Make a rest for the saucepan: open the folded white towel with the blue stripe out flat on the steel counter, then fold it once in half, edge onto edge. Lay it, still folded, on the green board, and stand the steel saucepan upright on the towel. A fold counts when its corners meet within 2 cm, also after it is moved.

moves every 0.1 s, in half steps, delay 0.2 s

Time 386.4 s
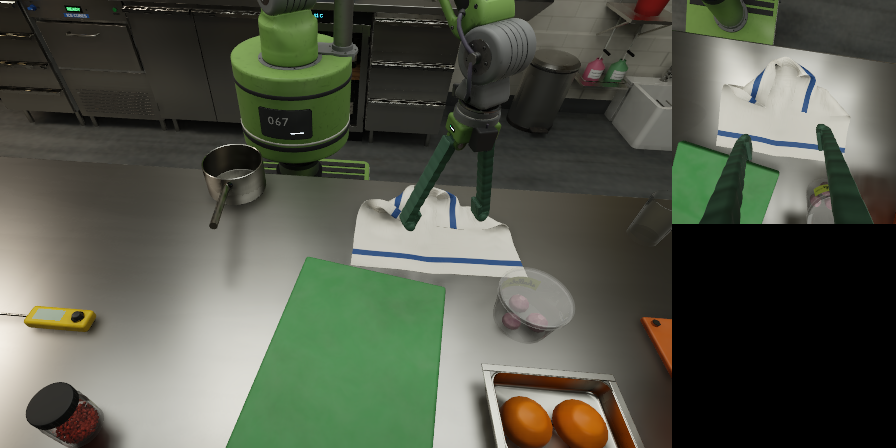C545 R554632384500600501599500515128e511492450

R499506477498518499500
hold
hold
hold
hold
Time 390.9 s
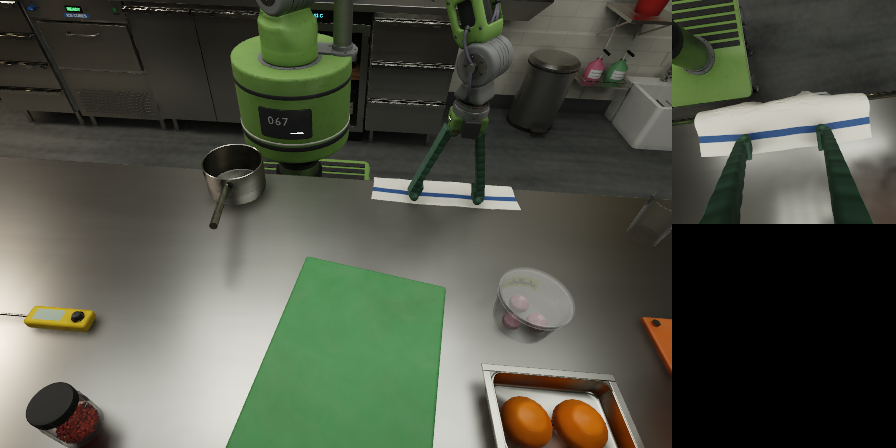C545 R566650422500600501600500493128e524490463

R495506421
R495506421
R497506422
R495506421
R495506421
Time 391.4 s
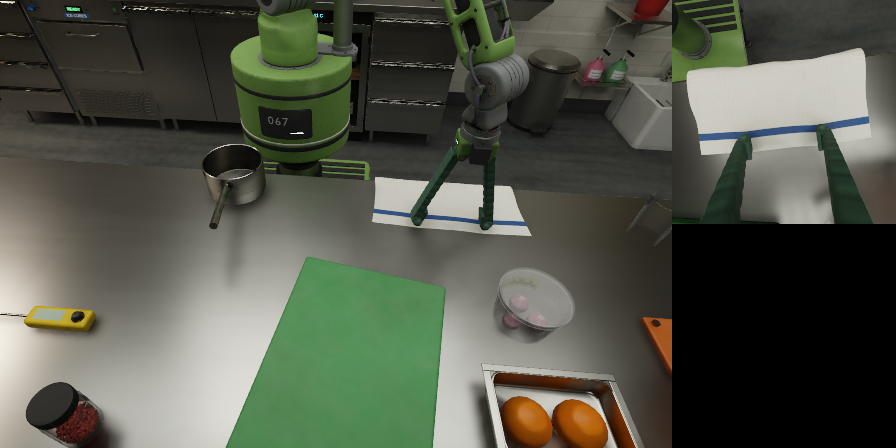C545 R565650400500600501600500493128e522498452

R495506421
R495506421
R495506423
R496506433
R497506449
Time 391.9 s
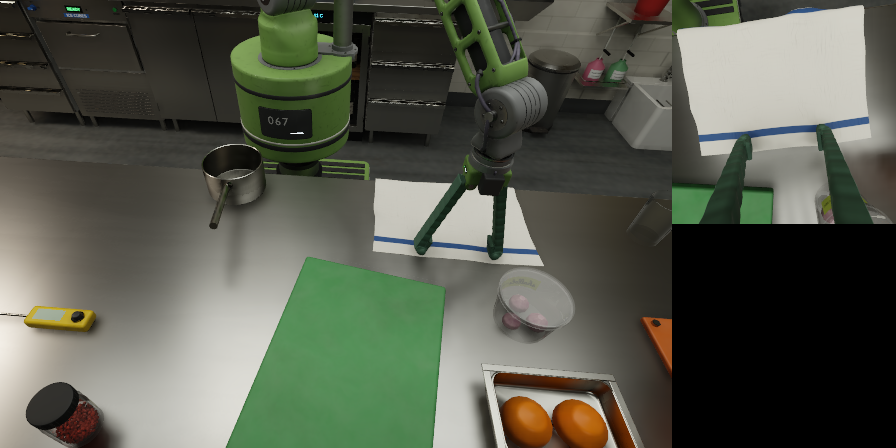C545 R564650379500600501600500493128e520508442

R498506472
hold
hold
hold
R500486500
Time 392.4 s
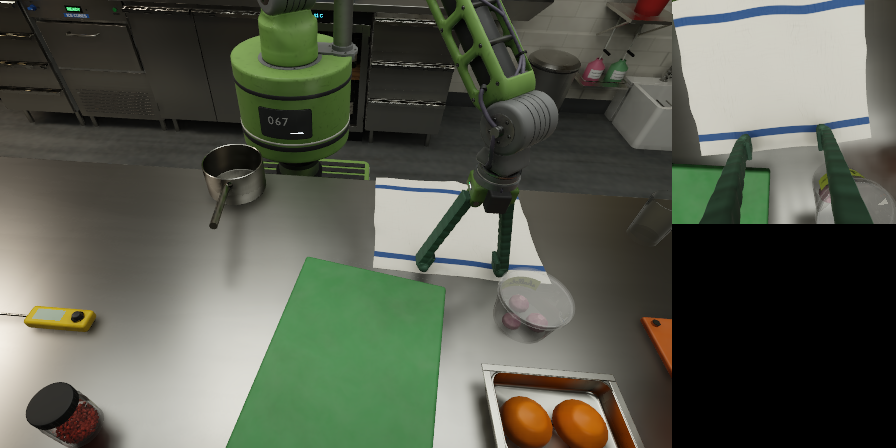C545 R564650370500600501600500493128e519515437

R503466500500500500490
R520448502500500500460
R540440506499500502460
R566456507499500502460
R586476510500500503500
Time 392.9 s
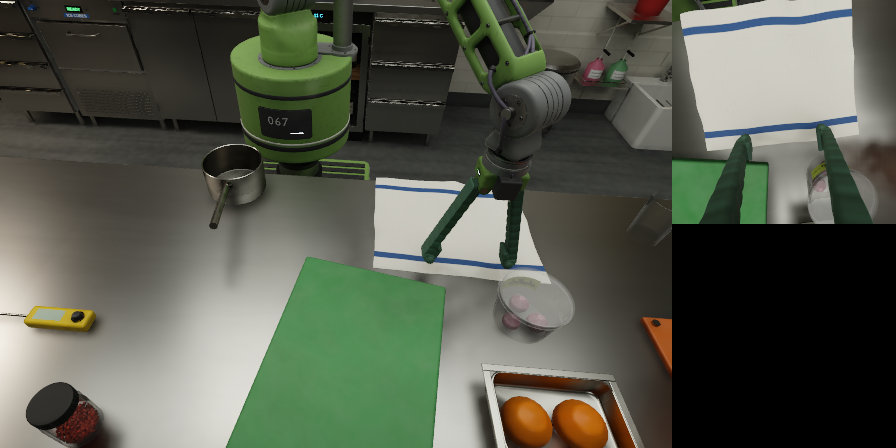C545 R567642371500600500600500493128e519511439

R595486511500500503460
R596486509500500500460
R591484510500500500460
R585488508500500500460
R570492505500500500461
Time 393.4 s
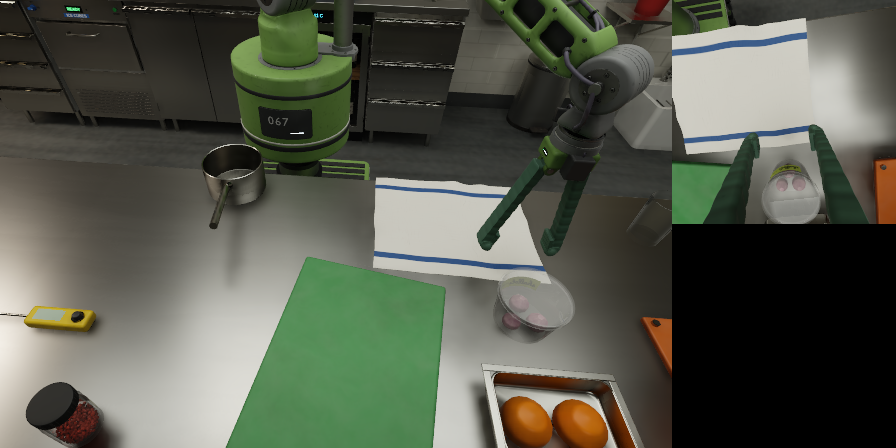C545 R590635373498600500600502493095e531521442

R547492503
R522496501
hold
R503500500
hold
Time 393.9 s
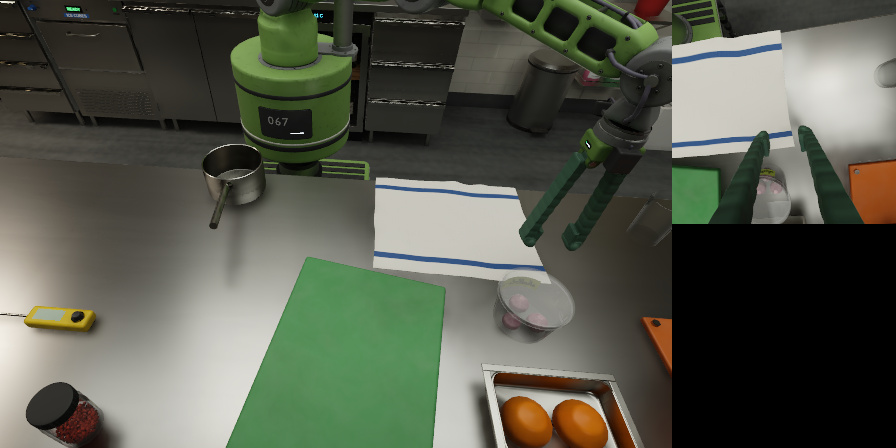C545 R604633375497600500600503493054e539539443

hold
R480504501500500500540
R459506503500500500540
R435508505500500497540
R417512507500500497540
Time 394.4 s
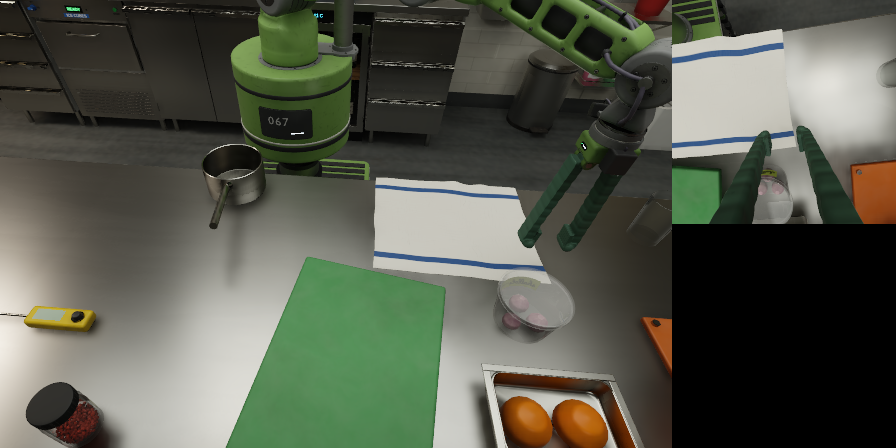C545 R601634375497600500600503493052e538536443

R404514511501500498540
R401516511501500498540
R404516511500500500540
R413518509500500500533
R439532506
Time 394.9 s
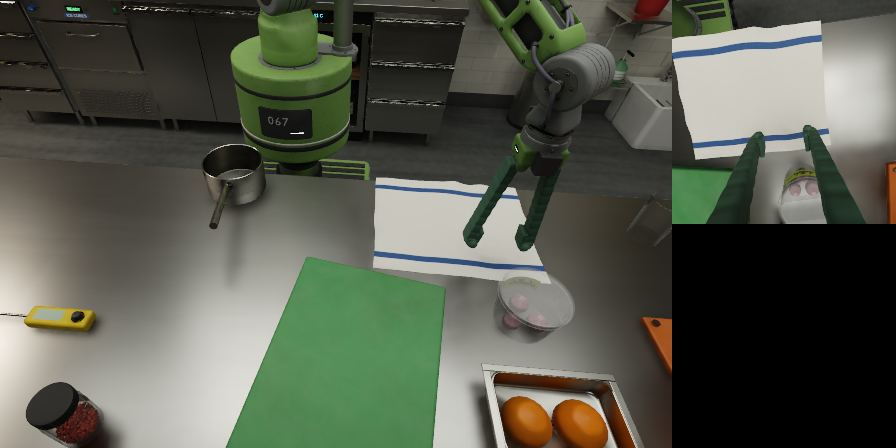C545 R577637377500600500600500493082e526511444

R468544504
R487548501
R497542500
R499528502
R500516500
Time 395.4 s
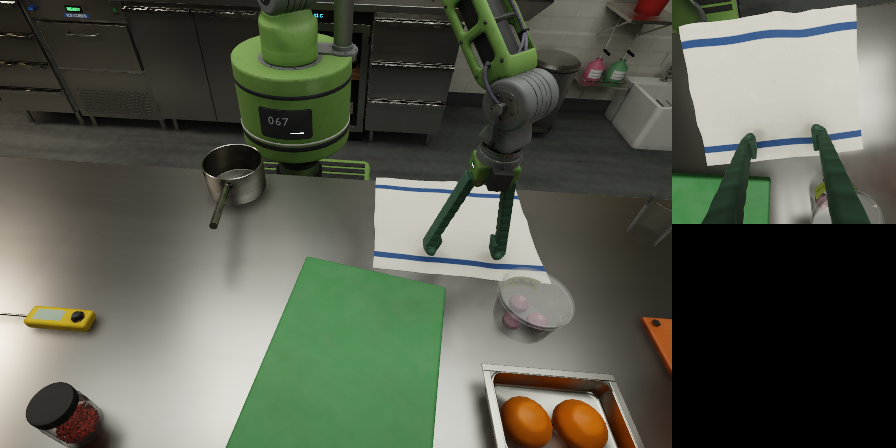C545 R566647378500600500600500493110e520507442

hold
R501504498
R501504488
R498504479500498500500
R498504482
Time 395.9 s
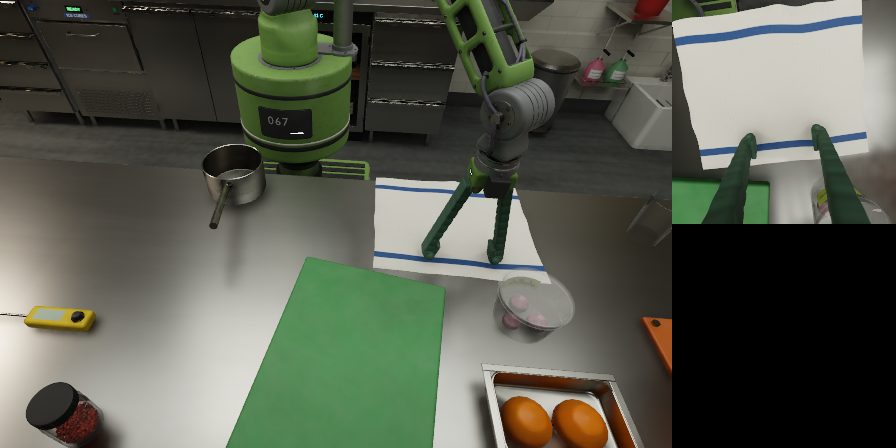C545 R566650378500600500600500493111e521510441

hold
hold
hold
R500488500
R503468500500500500490
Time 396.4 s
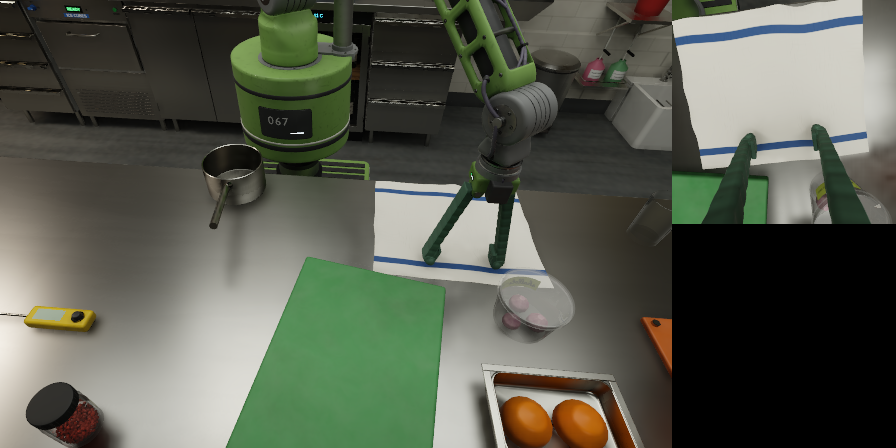C545 R566650375500600500600500494111e520511440

R517448500500500500460
R534442500502500501460
R562462499502500501460
R583484497500500503460
R593494497500502503460
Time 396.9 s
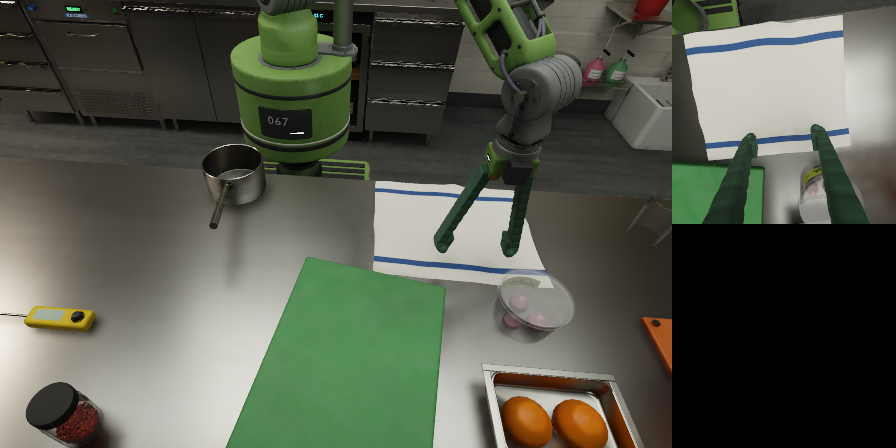C545 R571639375500600500600500494104e521508442

R594494495499502502460
R587494495
R581494496500500500500
R564494496
R546498498
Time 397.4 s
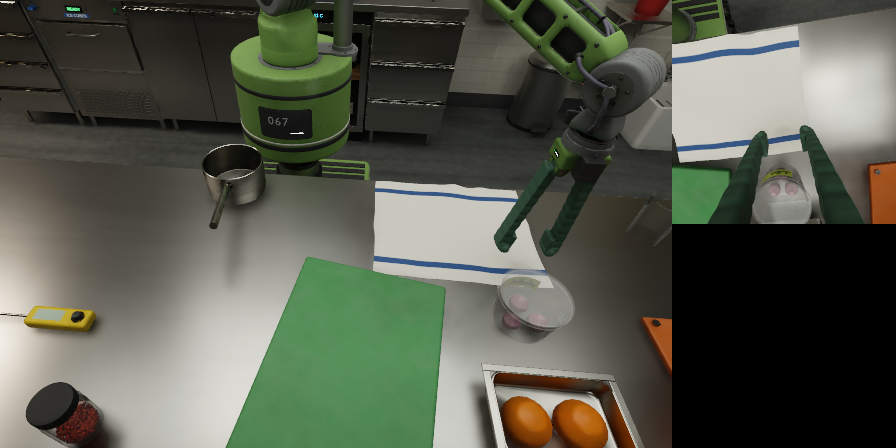C545 R595636374497600500600503493060e534526442

R524496497
hold
R501500498
hold
R500502500
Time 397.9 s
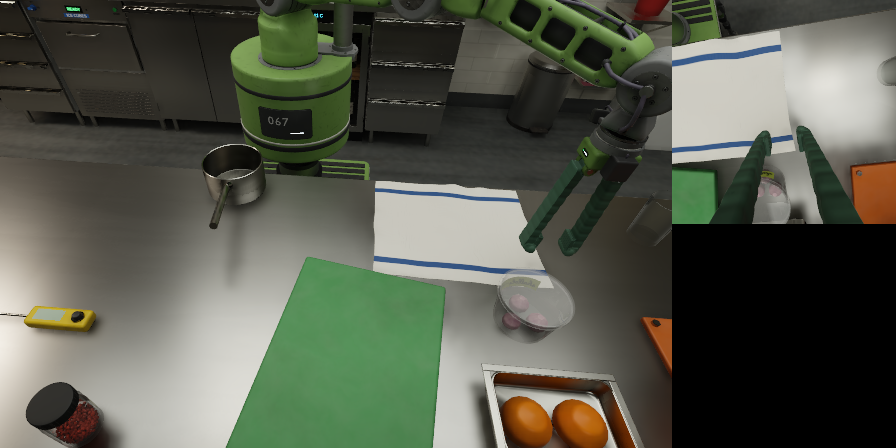C545 R604636374497600500600503493052e539542442

R498514499
R498526499
R500536497
R501540498
R500540500
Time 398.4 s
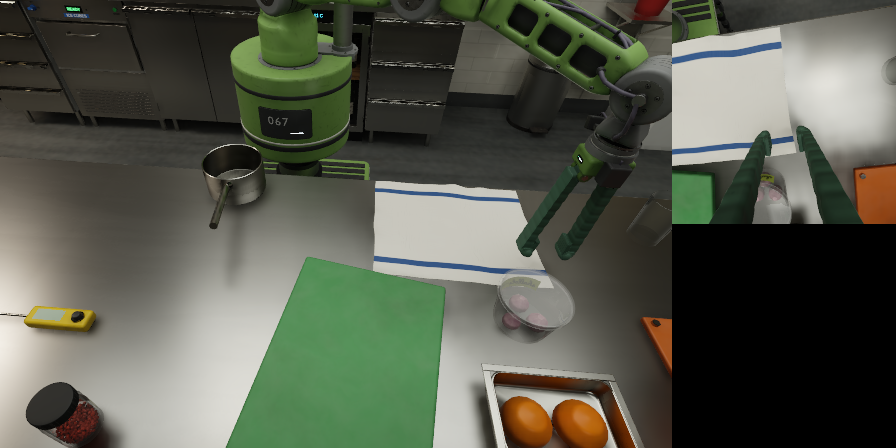C545 R603640374497600500600503493052e539542442

R500532500
R500524500
R501514498
R501506498
hold
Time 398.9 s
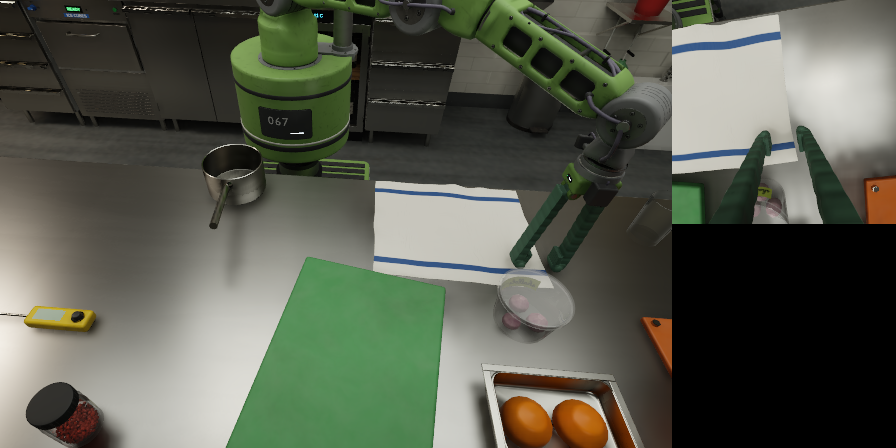C545 R603649373497600501600503493052e540547441

hold
R500502500499500502460
R500502500499500502460
R500502500500500500460
hold
hold
